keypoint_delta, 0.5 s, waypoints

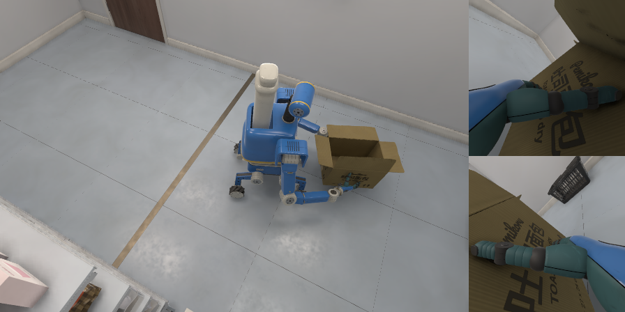R 836 1708 974, 29 4 96, 91 28 -29, 96, tips 105 -2 82, 25 130 111, 5 139 114. L 850 1708 1207, 17 4 -98, -94 -28 -17, 96, tips 105 1 83, 24 -126 113, 5 -137 116. Base. Camera 1959, 0 83 56, 100 0 0

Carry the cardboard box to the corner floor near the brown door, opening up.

R502497509494506499495504502t495496506i500501500m499495503 L501498492494505501495503497t496503505i500502501m499504502 B660514554
